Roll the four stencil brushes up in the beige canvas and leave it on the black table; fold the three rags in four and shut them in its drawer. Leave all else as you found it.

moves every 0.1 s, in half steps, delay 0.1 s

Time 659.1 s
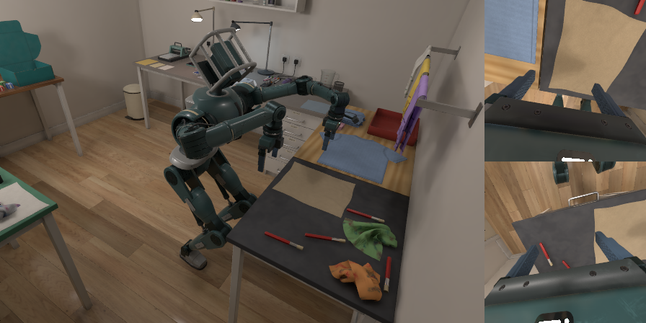C534 R536652477499600500550500586110e474607436 L612659534500600500450500413110e589614605

hold
B505500500
B516500500
B527500500
B528500500
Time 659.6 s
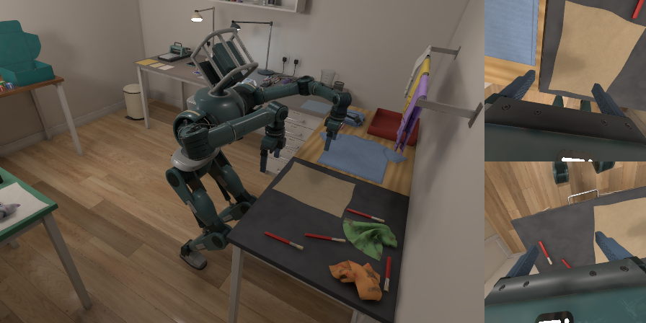C534 R541651474499600500550500586110e479607433 L618658531500600500450500413110e594614601

B517500500
hold
B500500500
B501500500
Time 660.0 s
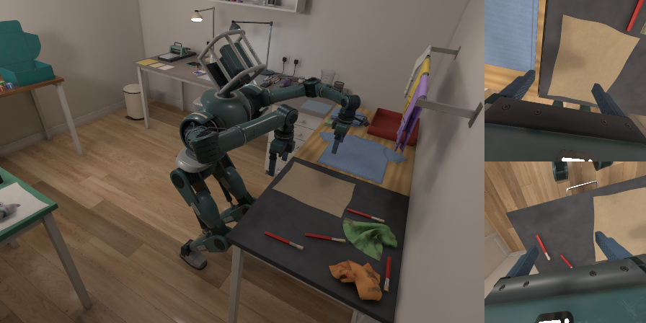C534 R545651472499600500550500586110e483607431 L622658529500600500450500413110e598614599

B503500500
B504500500
B505500500
B506500500
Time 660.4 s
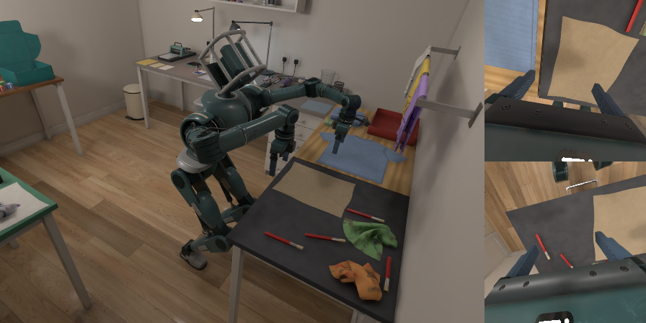C534 R547652471499600500550500586110e485607430 L623658528500600500450500413110e600614598

B507500500
B508500500
B509500501
B509500501
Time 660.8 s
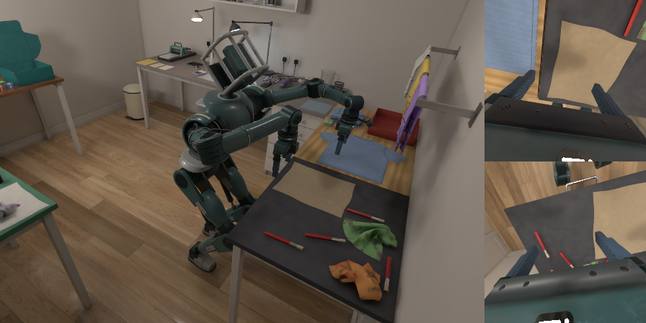C534 R550652469499600500550500586110e488607428 L626659526500600500450500413110e602614597

B509500500
B510500500
B510500500
B510500500
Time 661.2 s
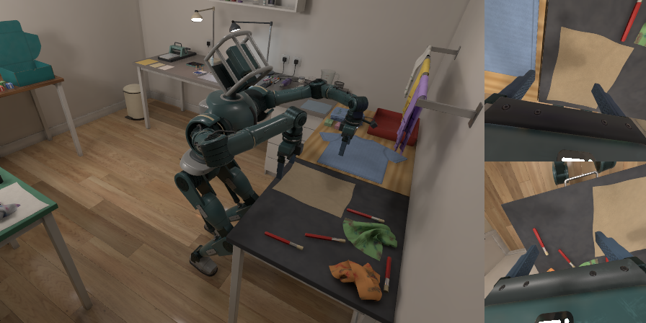C534 R554652467499600500550500587110e492607426 L630659524500600500450500413110e606614595

B510500500
B511500500
B511500500
B511500500
